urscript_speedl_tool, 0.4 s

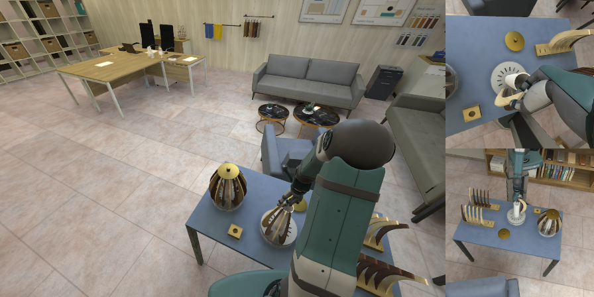R 276 732 428, -59 80 -12, 78 60 16, 3, tips 16 33 124, 16 63 125, 5 41 64. Base. Camera 1820, 0 66 75, 100 0 0

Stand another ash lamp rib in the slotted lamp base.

speedl(in_tool([0.001, 0.011, 0.005, 0.00, 0.00, 0.00]), a=5)
rq_move(255)
set_thumb([0.000, 0.000, 0.000])
set_index([0.000, 0.000, 0.000])
set_middle([0.000, 0.000, 0.000])
set_base([0.000, 0.000, 0.000])
